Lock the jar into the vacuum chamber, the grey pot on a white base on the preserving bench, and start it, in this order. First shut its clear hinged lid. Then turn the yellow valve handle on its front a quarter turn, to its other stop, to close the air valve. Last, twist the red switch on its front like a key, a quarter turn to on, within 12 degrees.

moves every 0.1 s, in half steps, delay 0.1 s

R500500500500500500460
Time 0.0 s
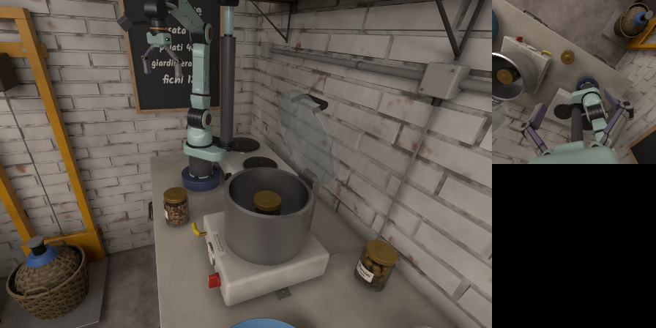C528 R446528421500600500409500542092e463502483

R512498496500498500460
R529494491497496499460
R558486478494490497460
R588478466490482494460
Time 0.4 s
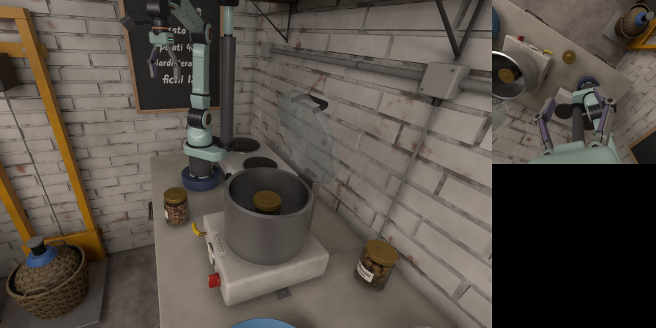C528 R450528420500600499408501540047e463502483

R614470455487476493500
R630464450484470491500
R638462448483466489500
R640462447480462488500
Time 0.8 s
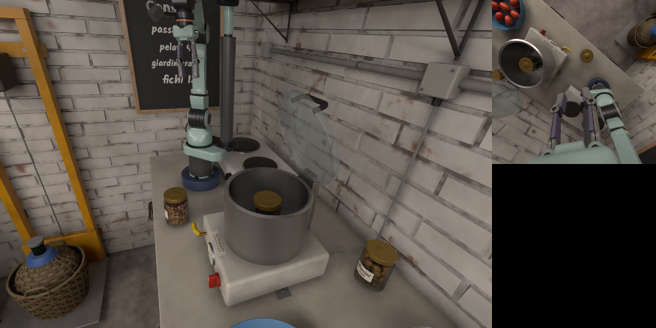C528 R471522412506599491403508524028e462502477

R643464448479460486500
R643466450477460487500
R646468451477460487500
R647470453479460486500
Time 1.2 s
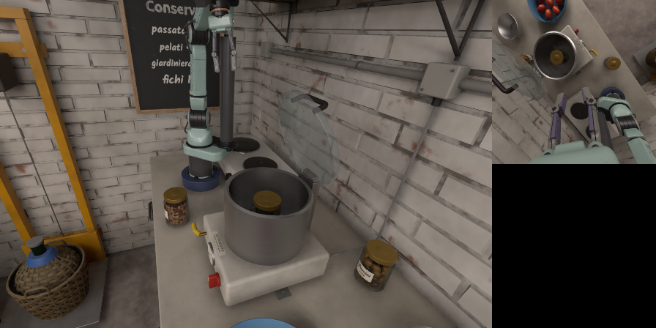C528 R495516404516597481401516499028e463502466

R651476455479462486500
R652482457480464488500
R644490463483468489500
R631498468485472490500
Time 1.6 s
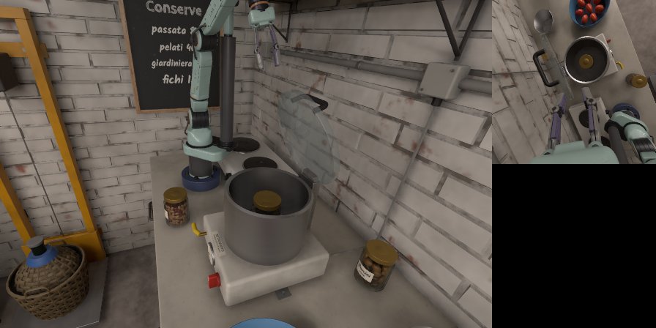C528 R523513396528593475406522474028e474507452

R603506476489480492500
R575512483491486496500
R544512490
hold
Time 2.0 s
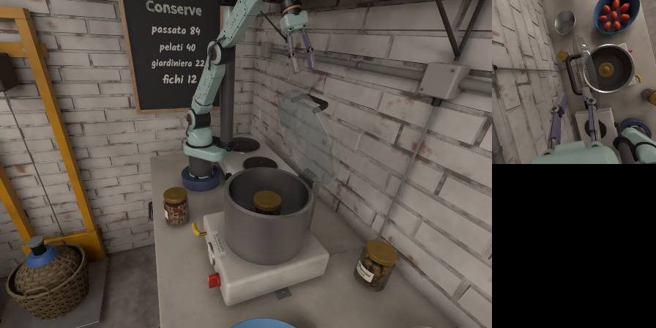C528 R535514394533591473409523466028e485514444

hold
R502500499
hold
hold
R501504497
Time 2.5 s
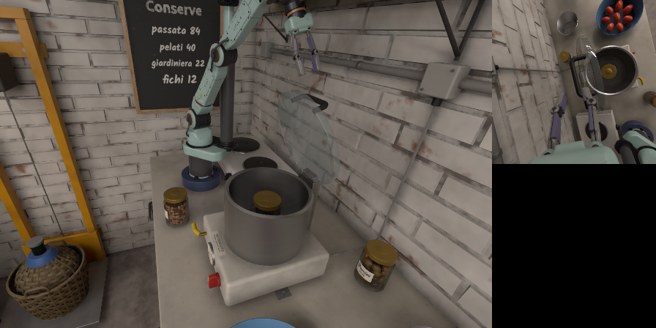C528 R536515394533591473409523465028e485515444

R504522486
R509544475
R514560472500502500500
R520566473
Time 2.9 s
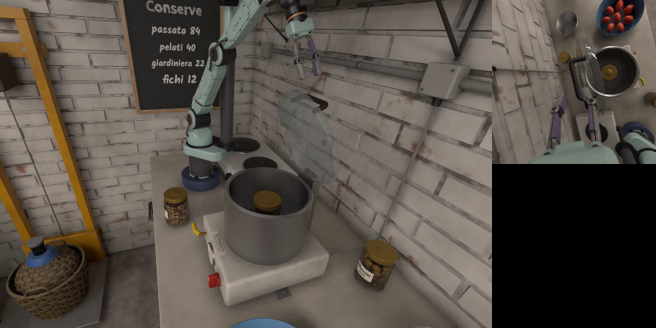C528 R537519391533591473409523465028e483513445

R519558481
R517548486
R511532492
R508520494499500498472
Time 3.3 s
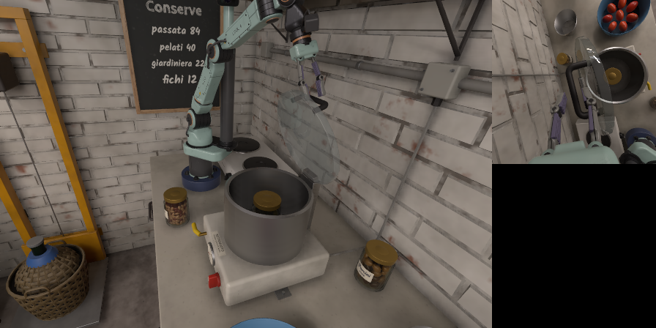C528 R540529388533591473409523466028e482512446

R504510495
hold
hold
hold
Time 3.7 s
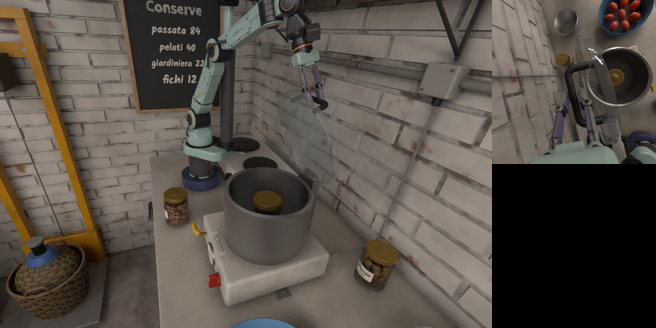C528 R541531387533590473409523466012e482512447

hold
R497500499
R483504493502500495500
R463510486503500489500
R432522475507500480500
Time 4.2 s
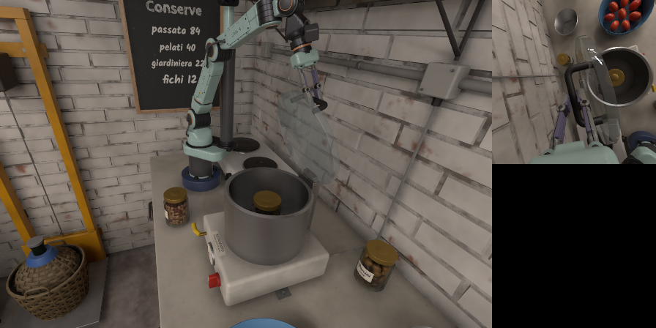C528 R538531386537589474410528467011e479511447

R409534465509498475500
R394552459512498468500
R388568456512500464500
R390584457513500461500
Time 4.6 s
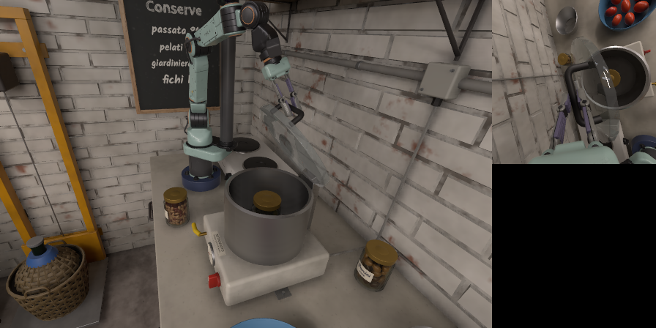C528 R520540380553582481417547470011e463508446

R397596460512500459500
R413600465512500459500
R428600471511500462500
R444594476510500467500
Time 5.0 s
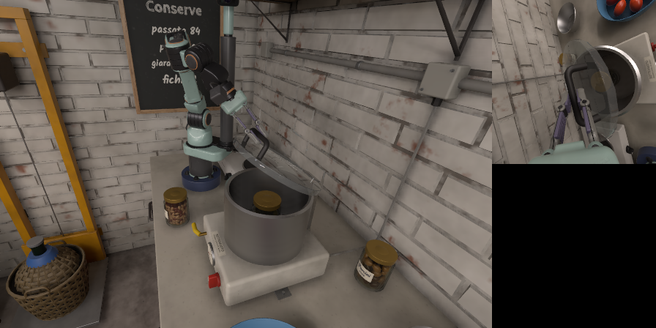C528 R507554375570571487429565474011e450511442

R456588481508500473500
R466576484507500478500
R475564488506500481500
R484548491504502486500
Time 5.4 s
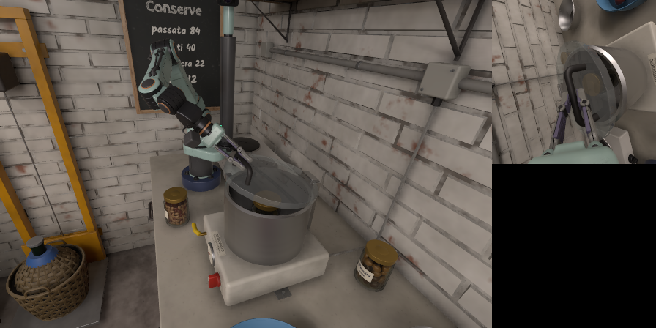C528 R501568373579560491440577478012e443517435

R487536493501502490500
R492524493
R493518495500500496500
R494512494
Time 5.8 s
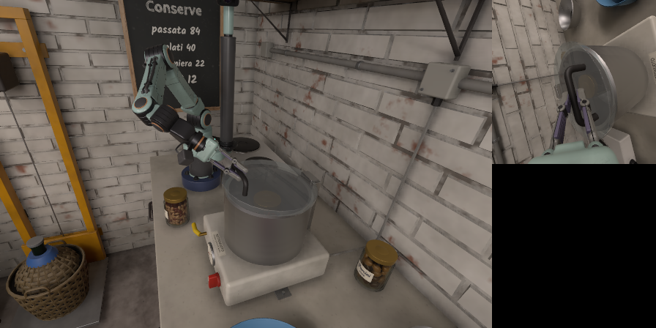C528 R499573372582556492444580479011e441520432

R495510496
R495508496499502498500
R495508496
R495508496
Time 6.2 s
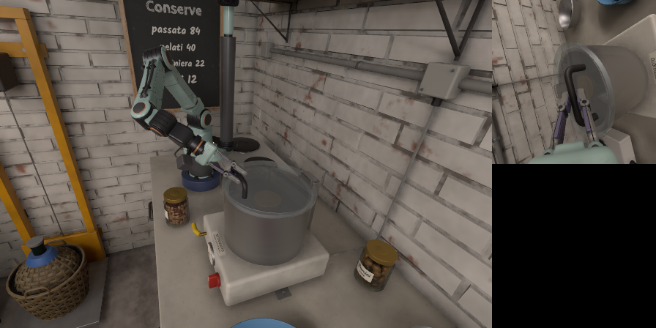C528 R499574372583555492445581480011e440521431

R495508496
R495506496497500499500
hold
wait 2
R500500500500500500500
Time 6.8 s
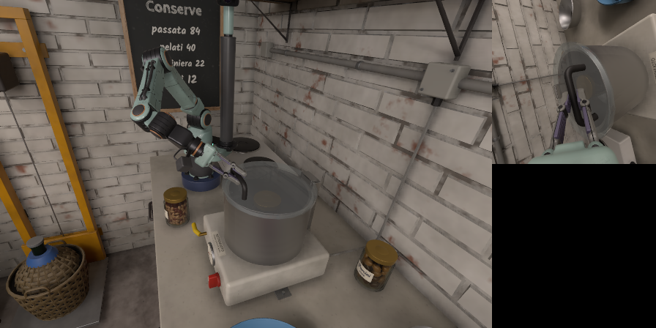C528 R499575372584554492445581480011e440521431

hold
hold
hold
R500500500500500500517
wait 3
R496498500
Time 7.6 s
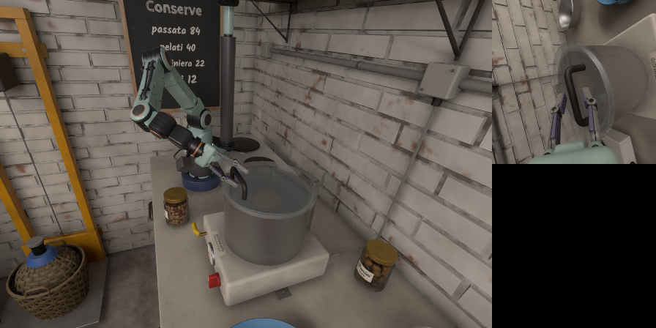C528 R499575372584554492445581480028e440521431

R478490501
R456490503501498502500
R429508516505492502500
R412540527511484503504
